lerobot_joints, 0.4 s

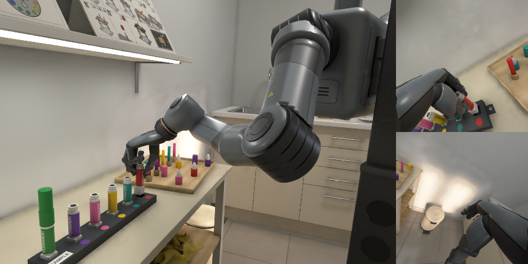R joints 48 147 -79 130 -48 22 159, 380 -424 282, 0 -1 -100, 100 -1 0, 96, tips 17 -13 122, 29 106 123, 6 107 125, -18 107 121. L joints -27 49 -11 132 -4 -71 73, 420 381 98, 12 5 -99, -80 -59 -13, 12, tips 16 -32 123, 25 -59 125, 6 -61 124, -14 -42 57. Torso joints 685. Base. Camera -230 813 358, 69 -70 -18, -71 -71 4
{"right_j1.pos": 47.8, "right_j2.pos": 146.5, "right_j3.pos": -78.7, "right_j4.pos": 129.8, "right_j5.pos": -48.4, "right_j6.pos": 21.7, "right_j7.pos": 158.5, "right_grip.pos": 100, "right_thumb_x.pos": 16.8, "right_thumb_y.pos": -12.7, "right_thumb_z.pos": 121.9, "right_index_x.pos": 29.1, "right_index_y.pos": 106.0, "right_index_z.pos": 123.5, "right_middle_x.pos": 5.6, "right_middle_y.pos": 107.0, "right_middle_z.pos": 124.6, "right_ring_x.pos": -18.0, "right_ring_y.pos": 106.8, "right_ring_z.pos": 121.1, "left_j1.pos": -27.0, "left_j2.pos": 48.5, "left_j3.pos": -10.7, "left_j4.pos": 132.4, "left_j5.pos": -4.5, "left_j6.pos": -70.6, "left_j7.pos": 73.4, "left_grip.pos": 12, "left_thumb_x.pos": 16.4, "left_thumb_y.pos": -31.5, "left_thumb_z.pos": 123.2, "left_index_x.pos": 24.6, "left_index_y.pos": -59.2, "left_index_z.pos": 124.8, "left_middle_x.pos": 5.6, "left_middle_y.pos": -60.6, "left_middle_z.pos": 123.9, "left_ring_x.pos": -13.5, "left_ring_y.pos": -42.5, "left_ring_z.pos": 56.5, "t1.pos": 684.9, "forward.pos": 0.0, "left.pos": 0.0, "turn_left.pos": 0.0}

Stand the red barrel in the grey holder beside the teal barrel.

{"right_j1.pos": 47.8, "right_j2.pos": 146.6, "right_j3.pos": -78.7, "right_j4.pos": 129.9, "right_j5.pos": -48.4, "right_j6.pos": 21.7, "right_j7.pos": 158.5, "right_grip.pos": 100, "right_thumb_x.pos": 16.8, "right_thumb_y.pos": -12.7, "right_thumb_z.pos": 121.9, "right_index_x.pos": 29.1, "right_index_y.pos": 105.9, "right_index_z.pos": 123.5, "right_middle_x.pos": 5.6, "right_middle_y.pos": 107.0, "right_middle_z.pos": 124.6, "right_ring_x.pos": -18.0, "right_ring_y.pos": 106.8, "right_ring_z.pos": 121.1, "left_j1.pos": -25.0, "left_j2.pos": 46.1, "left_j3.pos": -11.4, "left_j4.pos": 131.6, "left_j5.pos": -4.3, "left_j6.pos": -74.3, "left_j7.pos": 76.0, "left_grip.pos": 0, "left_thumb_x.pos": 20.0, "left_thumb_y.pos": -51.6, "left_thumb_z.pos": 116.2, "left_index_x.pos": 23.6, "left_index_y.pos": -47.4, "left_index_z.pos": 120.2, "left_middle_x.pos": 5.6, "left_middle_y.pos": -51.9, "left_middle_z.pos": 120.1, "left_ring_x.pos": -13.4, "left_ring_y.pos": -42.4, "left_ring_z.pos": 56.7, "t1.pos": 685.0, "forward.pos": -0.1, "left.pos": 0.1, "turn_left.pos": 0.0}
